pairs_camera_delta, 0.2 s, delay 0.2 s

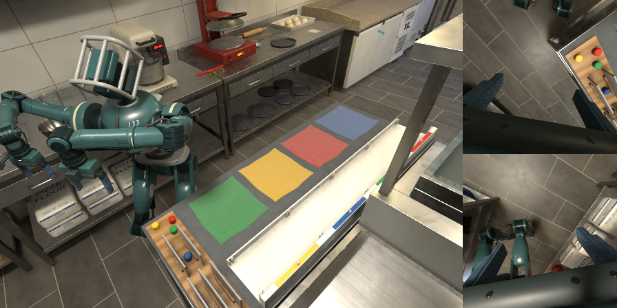R -792 89 1065, 9 75 65, -98 -5 19, 110. L -464 116 869, 9 75 65, 98 5 -19, 110. Base. Camera 876, -9 -75 -65

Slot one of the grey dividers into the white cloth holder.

R: position x=+0 y=+0 z=+0 | L: position x=+20 y=+9 z=-10 rotation rx=-2.0 ry=-7.4 rz=-6.4 grip=-40 | base forward=+0 left=+0 turn_left=+0.0
